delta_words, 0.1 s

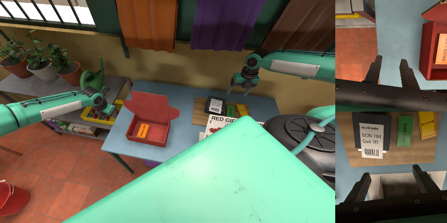R 382 538 512, 0 100 -1, 100 0 -8, 81. L -330 647 437, 4 98 17, 92 3 -38, 35. Base. Head -30 54. Camera 791, 0 81 58, 100 0 0

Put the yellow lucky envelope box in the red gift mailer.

R right 52 away 13 ccw 2 L right 0 B500500500
